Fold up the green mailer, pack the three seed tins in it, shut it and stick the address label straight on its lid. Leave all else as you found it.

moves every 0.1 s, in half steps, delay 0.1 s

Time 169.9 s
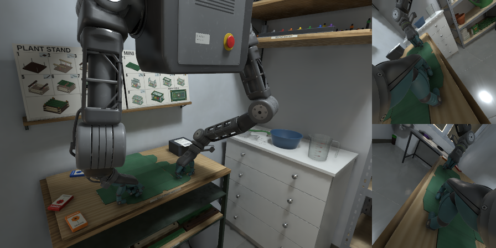C517 R500642475494600495422492438025t516518608i517573608m506544574r490541566e577546450 L444642431506600505422508438026t516483608i517427608m506457574r490460566e453547350

R493482492514500481500 L510480507484502518500t500492497
R488480489519500474500t500508498 L513478510481500523500t500491497
R484476485520500473500t501508497e496498489 L518476513480500527500t500491497e512498501
R479476482520500473500t501509497e494502498 L522476517480500527500e502500504
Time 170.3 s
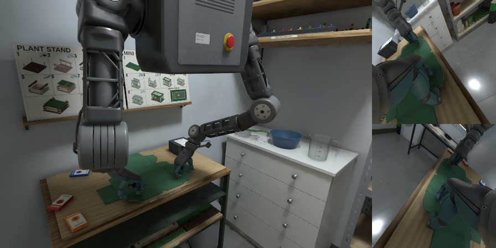C517 R499639475509599507422512438025t515518608i517573608m506544574r490541566e578546448 L444638431492599493422489438025t516482607i517427608m506457574r490460566e456546349

R475476479521500475500e485506494 L526476519481500526500t501491497e506504512
R471476476515500484500t501510496e485508496 L531476523487500518500e502508514
R467478471506500492500e490506507 L534478525494500508500e493506512
R465484469494500505500e496504512 L537484525503500492500e491504506
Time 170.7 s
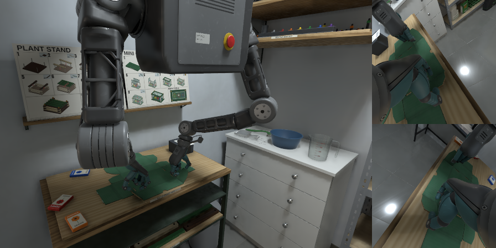C517 R496633473524595520425531441025t517519607i517573608m506544574r490541566e576546447 L447632435476595481426469441024t517481606i517427608m506457574r490460566e456547350

R465488467483500520500t499504500 L538490523513500480500t499496500i500501500
R468498469477500528500t499504500i501496499m500500499r500500499 L536498522520500473500t499496500i501504499m500500499r500500499
R473508473476500529500i501494499m500500497r500500497 L531506518523500469500t500497500i501506498m500500497r500500497
R480516480475500531500t500503501i501494499 L525514513524500468500t501497501i501506499
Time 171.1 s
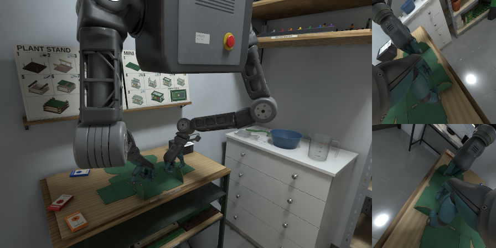C517 R488629466511599509422514439018t517524604i517571607m506544574r490541566e577546449 L455628441489599491423486438019t516477604i517430607m506457574r490460566e455547350

R484520485475500531500t500502502i500495499m500500497r500500497 L518520509524500468500t501498501i500505499m500500497r500500497
R493530492476500529500t500501502i500495499m500500497r500500497 L510528503523500469500t501498502i500504500m500500497r500499498
R496532499478500526500 L502532504520500473500i500504499r500499498
R499536502485500521500t501499501i500503502m500500504r500499504 L497536500517500480500t500500501i499497502m500500504r500500504
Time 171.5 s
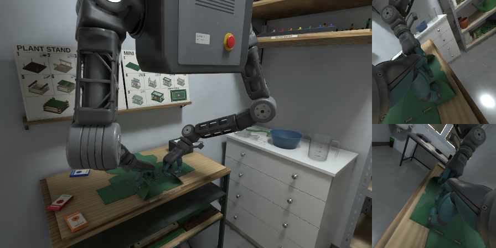C517 R484634463490599492422487439011t517528605i518564606m506544570r490541562e578547453 L459633443510599508422513439011t517473605i518436606m506456570r490459562e451547350

R500536503489500514500i499504502m500500502 L500536500512500487500
R501532498494500508500t501497502m500500502r500500504 L501532498506500492500t500503502
R500526500m500500502 L498528499i500499500
R503522500t500497502 L497522498
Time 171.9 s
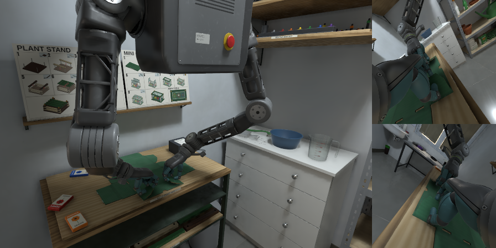C517 R484640463481597485424476440014t518528605i517569609m506544572r490540566e575548456 L460639444519597515424525440013t517472605i517430609m506457574r490460566e449549353

Rt499491502i500503499 Lt500509503i500497498
R504488501501500498500t499489504e506498492 L498486496499500502500t500511504e507498490
R508460506502500497500t499488504 L493460492498500503500t499513504i499497500
R515436516504500495500t499492502i500502500 L481436489496500505500t500508501
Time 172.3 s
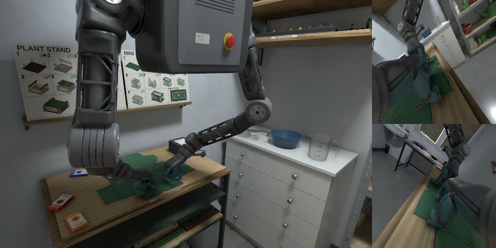C517 R484639463482597486424477440022t517520607i517571607m506543574r490540566e574548455 L459638443518597515424523440022t517479608i517428607m506456574r490459566e449549354

R521428533504500495500t500501499 L466428489495500506500t500499498
R517436555505500494500t500504498 L442434497494500505500t500496498
R508450576506500492500 L424450508492500507500
R493470594506500492500e485508546 L409472529494500508500e458508526
